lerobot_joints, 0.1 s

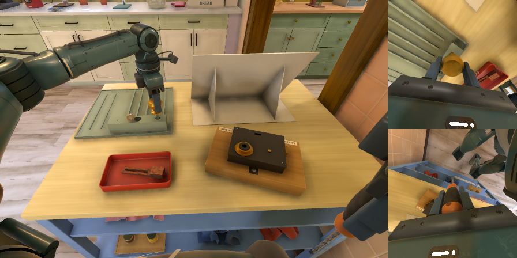R joints 130 42 -91 132 -51 89 33, 255 -121 265, -1 -1 -100, -83 55 0, 33. L joints 88 46 -85 73 87 -93 -18, 557 324 112, 1 0 -100, -71 -71 -1, 49. Torso joints 375. Base. Head 19 42. Camera 108 28 469, 70 25 -67, 33 -94 0
{"right_j1.pos": 129.5, "right_j2.pos": 41.5, "right_j3.pos": -91.2, "right_j4.pos": 132.0, "right_j5.pos": -51.0, "right_j6.pos": 89.4, "right_j7.pos": 33.4, "right_grip.pos": 30, "left_j1.pos": 88.1, "left_j2.pos": 46.5, "left_j3.pos": -84.8, "left_j4.pos": 73.2, "left_j5.pos": 87.4, "left_j6.pos": -92.7, "left_j7.pos": -18.4, "left_grip.pos": 45, "t1.pos": 374.7, "forward.pos": 0.0, "left.pos": 0.0, "turn_left.pos": 0.0, "pan.pos": 19.5, "tilt.pos": 42.0}

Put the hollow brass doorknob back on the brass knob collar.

{"right_j1.pos": 129.5, "right_j2.pos": 41.6, "right_j3.pos": -91.2, "right_j4.pos": 132.1, "right_j5.pos": -51.0, "right_j6.pos": 89.3, "right_j7.pos": 33.5, "right_grip.pos": 0, "left_j1.pos": 91.3, "left_j2.pos": 46.3, "left_j3.pos": -85.8, "left_j4.pos": 72.9, "left_j5.pos": 89.0, "left_j6.pos": -94.6, "left_j7.pos": -18.5, "left_grip.pos": 36, "t1.pos": 375.3, "forward.pos": 0.0, "left.pos": 0.1, "turn_left.pos": 0.0, "pan.pos": 19.4, "tilt.pos": 42.0}
